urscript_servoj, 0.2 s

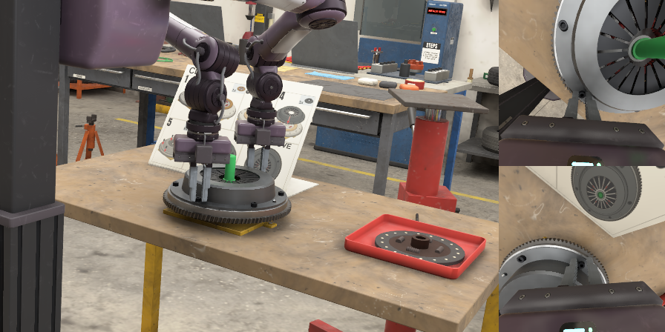R joints 83 16 -113 71 -64 2 -76, 530 -94 871, 0 0 -100, 67 -74 0, 18. L joints 74 -8 -109 91 -73 -16 51, 290 -104 870, 0 0 -100, 67 -74 0, 12. Torso joints 822. Base. Camera -868 -918 1296, 83 50 -24, 53 -84 9
servoj([1.4557, 0.2805, -1.9807, 1.2312, -1.1176, 0.0348, -1.3271]) # right
rq_move(214) # right
servoj([1.2953, -0.1442, -1.9044, 1.5812, -1.2797, -0.2818, 0.8980]) # left
rq_move(227) # left
set_torso([0.822])
set_base([0.000, 0.000, 0.0000])

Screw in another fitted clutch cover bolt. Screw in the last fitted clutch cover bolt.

servoj([1.4290, 0.2959, -1.9322, 1.2259, -1.1436, 0.0005, -1.1416]) # right
rq_move(251) # right
servoj([1.3382, -0.1602, -1.9427, 1.5888, -1.2411, -0.2383, 0.7102]) # left
rq_move(254) # left
set_base([0.000, 0.000, -0.0002])
